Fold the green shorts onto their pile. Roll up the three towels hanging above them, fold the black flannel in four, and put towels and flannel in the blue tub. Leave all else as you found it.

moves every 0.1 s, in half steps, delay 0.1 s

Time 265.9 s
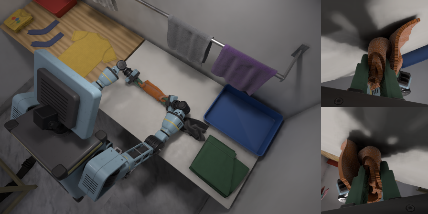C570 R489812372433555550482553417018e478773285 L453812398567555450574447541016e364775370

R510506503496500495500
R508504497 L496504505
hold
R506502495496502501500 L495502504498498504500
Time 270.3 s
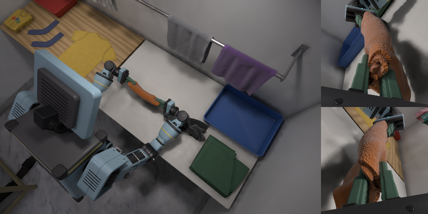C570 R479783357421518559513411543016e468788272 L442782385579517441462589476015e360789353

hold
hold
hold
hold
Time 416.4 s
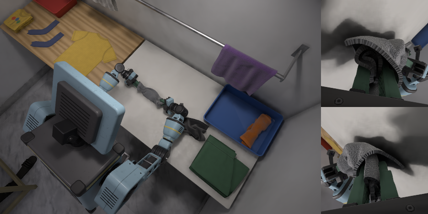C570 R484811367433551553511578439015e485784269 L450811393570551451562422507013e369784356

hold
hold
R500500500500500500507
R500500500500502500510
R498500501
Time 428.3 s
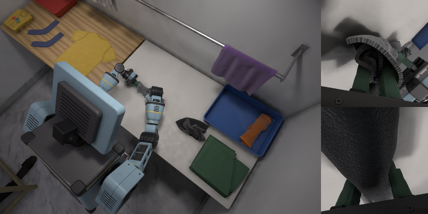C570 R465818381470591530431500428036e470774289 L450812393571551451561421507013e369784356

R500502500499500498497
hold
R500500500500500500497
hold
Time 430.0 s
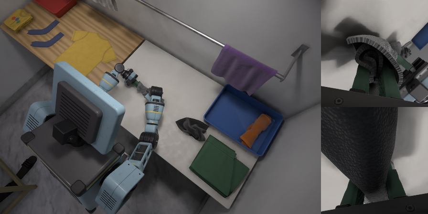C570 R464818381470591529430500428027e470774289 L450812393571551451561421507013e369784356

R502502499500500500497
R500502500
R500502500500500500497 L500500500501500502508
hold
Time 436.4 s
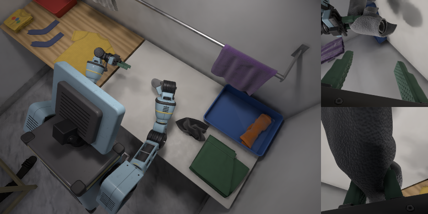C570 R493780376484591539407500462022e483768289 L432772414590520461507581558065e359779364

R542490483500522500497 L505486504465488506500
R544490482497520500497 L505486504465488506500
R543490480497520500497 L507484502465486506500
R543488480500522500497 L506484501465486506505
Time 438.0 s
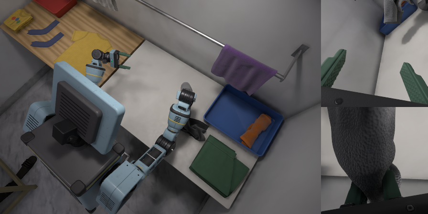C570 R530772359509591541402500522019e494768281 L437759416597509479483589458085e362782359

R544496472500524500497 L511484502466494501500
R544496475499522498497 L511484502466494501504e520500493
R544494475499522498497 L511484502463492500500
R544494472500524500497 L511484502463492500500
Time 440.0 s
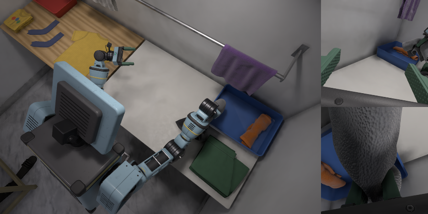C570 R568767334534590526439501579018e506762273 L446745418600500496496500400101e374783355

hold
hold
hold
hold
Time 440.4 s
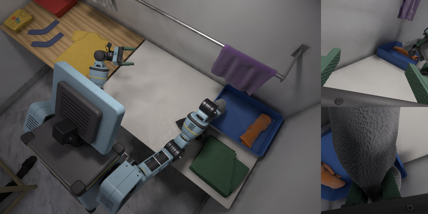C570 R568767334534590526438500579018e506763273 L446745418600500496496500400101e374783355

hold
hold
hold
hold
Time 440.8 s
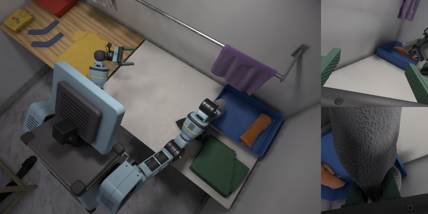C570 R568768334534590526438500579018e506763273 L446745418600500496496500400101e374783355

hold
hold
hold
hold
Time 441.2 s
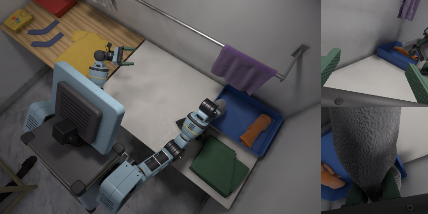C570 R568768334534590526438500579018e506763273 L446745418600500496496500400101e374783355

hold
hold
hold
hold
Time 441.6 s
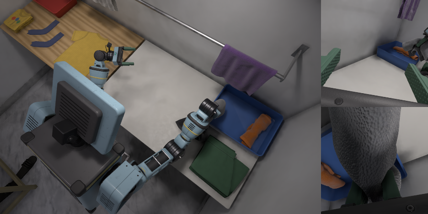C570 R568768334534590526438500579018e506763273 L446745418600500496496500400101e374783355

hold
hold
hold
B500499501
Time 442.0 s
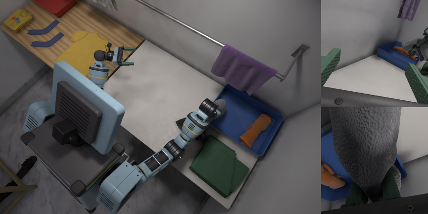C570 R568768334534590526438500579018e506763273 L446745418600500496496500400101e374783355

B500496503
B499491506
B499486509
L503500498 B499481513
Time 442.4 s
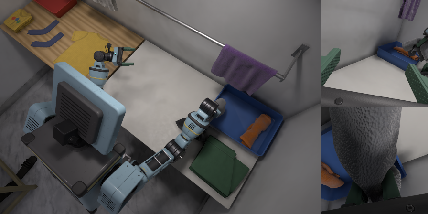C570 R569767335533590527437500578018e509763273 L446745417600500498498500400101e374783352

B498476516
B498472519
B498470521
B498467523
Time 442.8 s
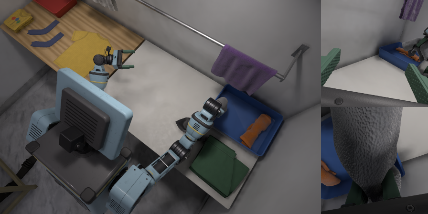C570 R573767337532590528433500574018e516762272 L446745412600500503503500400101e378783343

B498465524
R502500499500500500497 B498464525
B498463525
B498463525
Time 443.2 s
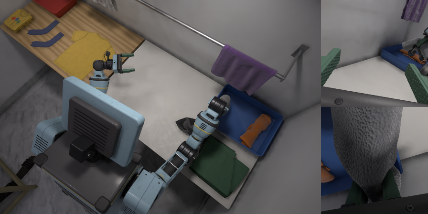C570 R578767339530590530428500570018e524762271 L447746406600500510510500400101e382783335

B498464525
B498466524
B498469522
R498500501500498500500 B498472519
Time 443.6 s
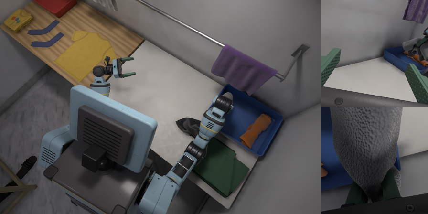C570 R584768343528590532424500565018e535762271 L447745400599500517517500401101e388783324

R498500501500498500497 B498476516
B498480514
B499485511
L498500501 B500489507
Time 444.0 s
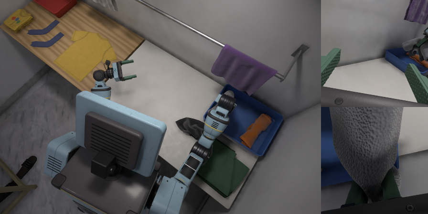C570 R587768345526591534420500560018e543763271 L448745395598500522522500402101e394783315

B500495503
hold
hold
hold
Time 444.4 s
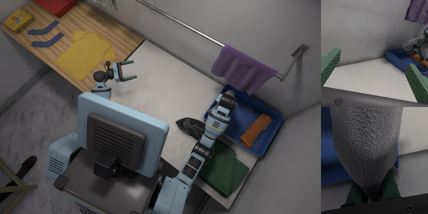C570 R587768346526591534420500560018e544763271 L448745395597500523523500403101e394783315

hold
hold
hold
hold
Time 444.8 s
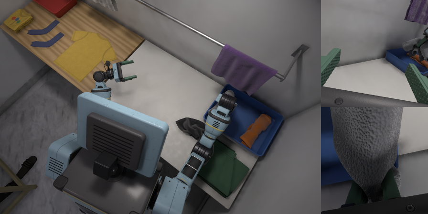C570 R587768346526591534420500560018e544763271 L448745395597500523523500403101e394783315

hold
hold
hold
hold
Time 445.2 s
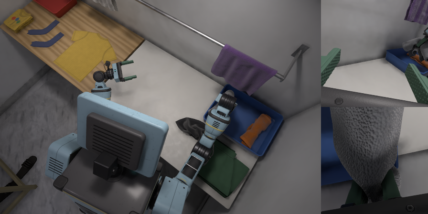C570 R587768346526591534420500560018e544763271 L448745395597500523523500403101e394783315

hold
hold
hold
hold
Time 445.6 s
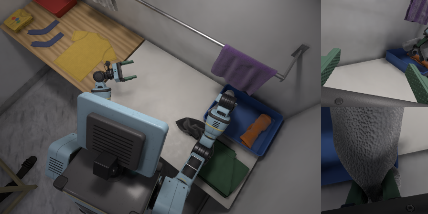C570 R587768346526591534420500560018e544763271 L448745395597500523523500403101e394783315

hold
hold
hold
hold
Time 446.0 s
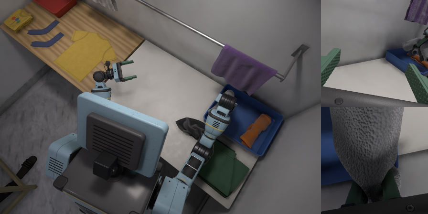C570 R587768346526591534420500560018e544763271 L448745395597500523523500403101e394783315

hold
hold
hold
R503502501
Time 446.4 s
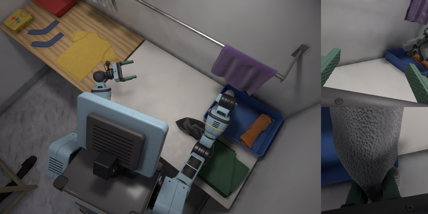C570 R587768346526591534420500560018e544763271 L448745395597500523523500403101e394783315

R520520501
R537538500
R545546499
R548544501
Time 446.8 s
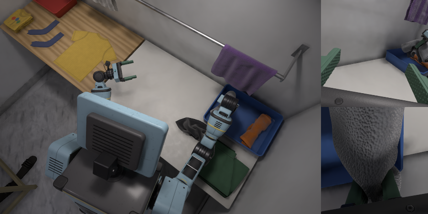C570 R593773346525591534420500560018e545763270 L448746395597500523523500403101e394783315

R546546501
R541546501500498500500
R533544496
R522542491
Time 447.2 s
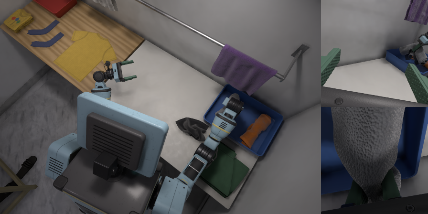C570 R602783346525591534420500560018e548762268 L448745395597500523523500403101e394783315

R515544488
R515544488
R515544488
R516544487
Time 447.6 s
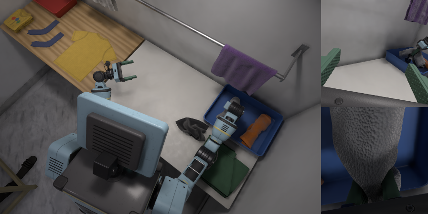C570 R606794343525591534420500560018e549766264 L448745395597500523523500403101e394783315

R521536483499500498500
R527528481
R529522480499498496500
R530524477
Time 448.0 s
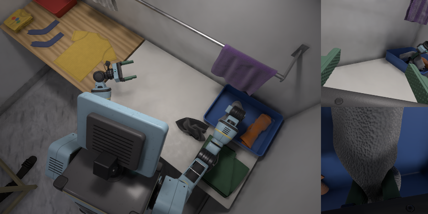C570 R611800340526591533420501560018e550767262 L448745395597500523523500403101e394783315

R532524477497500497500
R530524477497500497497
R530524477
R530524477499500496500
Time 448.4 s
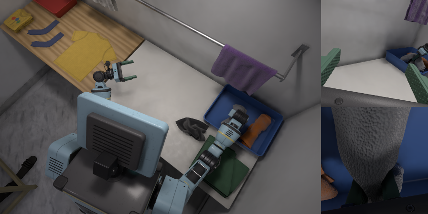C570 R617805335528591532420504559018e552767259 L448745395597500523523500403101e394783315

R529518480499500496500
R525514482496498495500
R526510483
R526512483496500495500
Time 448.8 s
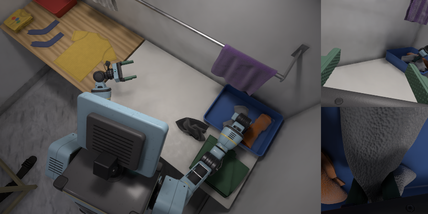C570 R624809330530591530420507559018e555766257 L448745395597500523523500403101e394783315

R525512482498500494497
R525514482498500494500
R527512481496500495500
R525512482
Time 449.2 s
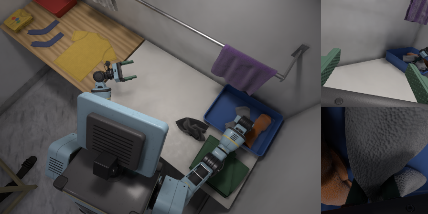C570 R629812327533590528420511559018e556766256 L448745395597500523523500403101e394783315

R525512482497500497500
R521514483497500497500
R509508494499500498500
R493506505503500501500
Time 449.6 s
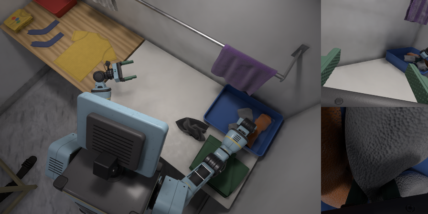C570 R633814323535590527420513559018e558764255 L448745395597500523523500403101e394783315

R485506510504500505500
R481506512502500506500
R482506514502500506500
R483508511502498506500
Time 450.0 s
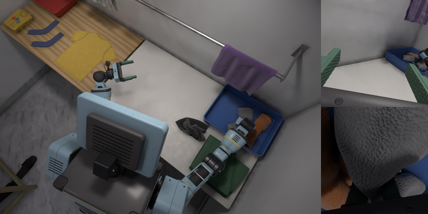C570 R631815325532590529420509560018e557765255 L448745395597500523523500403101e394783315

R488506507
R494506502501500502500
hold
hold
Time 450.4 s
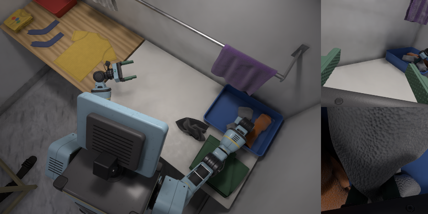C570 R629815326531590530420507560018e557765256 L448745395597500523523500403101e394783315

R490504506501500502500
R481504512502500506500
R478504515503500507500
R481504516502500506500
R480504514504498505500
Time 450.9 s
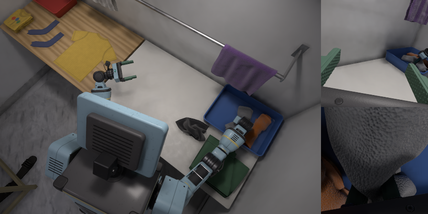C570 R626815328528590532420504560018e556766256 L448745395597500523523500403101e394783315

R480502514504498505500
R487504510502500506500
hold
hold
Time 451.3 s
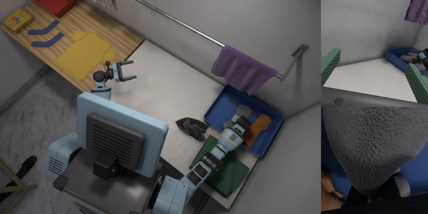C570 R623815331526590534420500560018e555767257 L448745395597500523523500403101e394783315

hold
R498502501500500500495
hold
R498502501500500500512
hold
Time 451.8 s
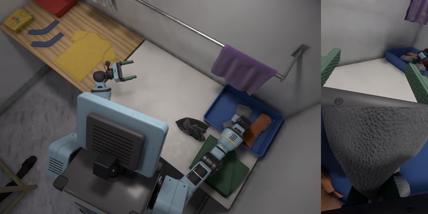C570 R623815331526590534420500560017e554767257 L448745395597500523523500403101e394783315

R498500501
hold
hold
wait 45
R500500500500500500514
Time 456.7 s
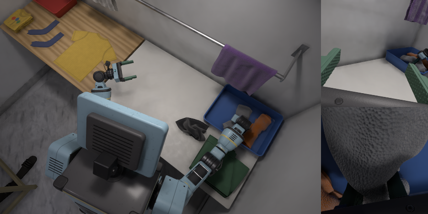C570 R623815331526590534420500560029e554767257 L448745395597500523523500403101e394783315

hold
R500498500
hold
R500498500500500500514
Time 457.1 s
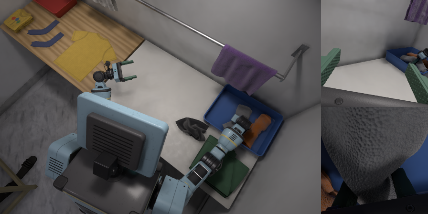C570 R623815331526590534420500560043e554767257 L448745395597500523523500403101e394783315

hold
R500498500500500500515
hold
R500498500500500500503
